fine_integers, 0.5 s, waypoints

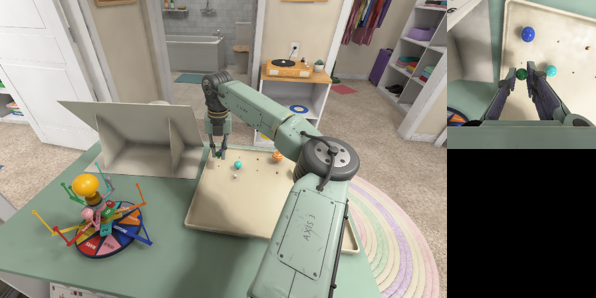R 820 -31 75, 0 0 -100, -6 -100 0, 20. Base. Camera 242 -6 531, 79 -6 -61, -7 -100 0
82026,-3071,7475,-31390,895,8,1967,0,0,0

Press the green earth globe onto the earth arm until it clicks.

77180,-215,20981,-31394,882,28,1026,4,6,1
